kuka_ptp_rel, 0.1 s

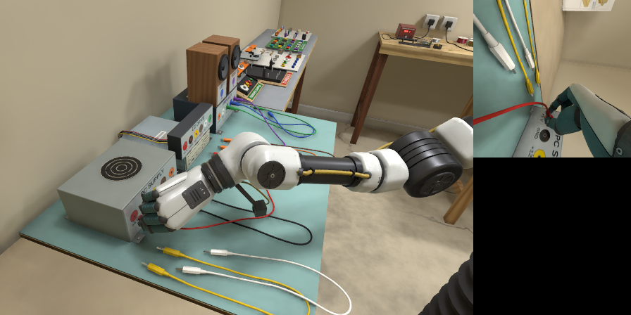R joints 39 13 63 28 -36 -83, 725 -360 55, 67 -49 -56, 62 78 7, 0, tips 14 36 125, 17 56 126, 7 45 63, -10 43 56, -21 42 51. Torso joints 338. Base. Camera 710 26 464, -29 -75 -59, -95 32 6

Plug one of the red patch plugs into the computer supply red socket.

SET_thumb({thumb_x 0.1, thumb_y 2.2, thumb_z -1.0})
SET_index({index_x -0.1, index_y -2.0, index_z -0.9})
